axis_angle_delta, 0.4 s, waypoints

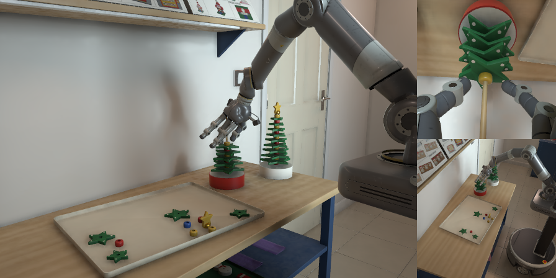R 766 1 202, 47 6 -88, -14 99 -1, 48, tips 0 -37 176, 30 123 159, 0 35 178, -30 123 158. Base. Camera -318 916 482, 78 -59 -20, -60 -80 -1

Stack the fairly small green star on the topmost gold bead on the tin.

position: -6.4 1.5 1.6; rotation: 0.16 -0.21 -0.96 2.3; gripper: 5.2; thumb: 0.0 -0.2 0.0; index: 0.0 0.2 -0.1; middle: 0.0 0.2 0.0; ring: 0.0 0.2 -0.2
base: 0.0 0.0 0.0
